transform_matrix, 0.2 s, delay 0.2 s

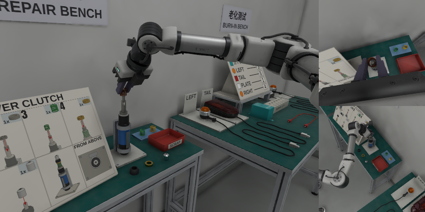R 849 159 1008, 61 16 -77, 26 -96 1, 23. Camera 155 354 1204, 85 -41 -33, -42 -91 4
matrix: 0.746 0.262 0.613 0.849 0.207 -0.965 0.161 0.159 0.633 0.007 -0.774 1.008; gripper: 0.023

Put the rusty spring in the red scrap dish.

matrix: 0.747 0.255 0.614 0.858 0.201 -0.967 0.157 0.115 0.633 0.006 -0.774 1.047; gripper: 0.000
